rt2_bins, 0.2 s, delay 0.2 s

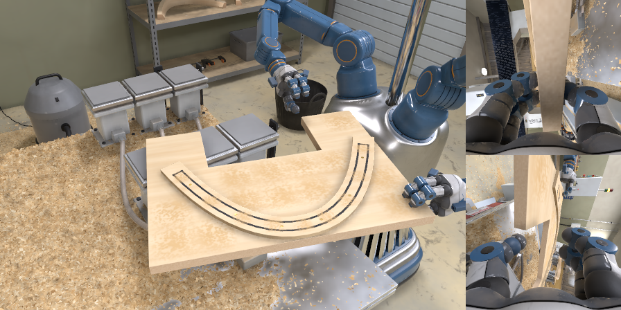R 385 -46 278, 15 93 -33, 11 32 94, 47, tips 0 -35 116, 15 34 117, -15 34 117. L 410 404 237, 91 -38 -14, -13 5 -99, 19, tips 0 28 117, 15 -14 114, -15 -14 114. Camera 1101 742 855, -42 -68 -60, -85 53 1

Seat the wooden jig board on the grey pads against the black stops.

0 151 127 128 127 127 103 151 128 128 128 128 128 128 128 128 128 128 128 128 128 128 128 246 128 128 128 128 128 128 128 128 128
